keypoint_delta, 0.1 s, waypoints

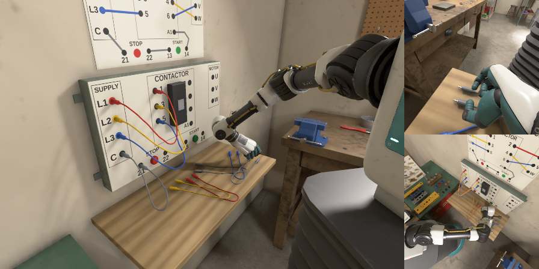R 223 508 906, 30 86 41, 82 -1 -58, 11, tips 17 28 106, 18 65 108, 6 44 74, -10 40 66, -21 39 60. Base. Camera 549, -1 41 91, 100 2 0

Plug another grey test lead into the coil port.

R502500499496498505503499499t500500500i500500500m500501499r500500500l500500500 B516499500
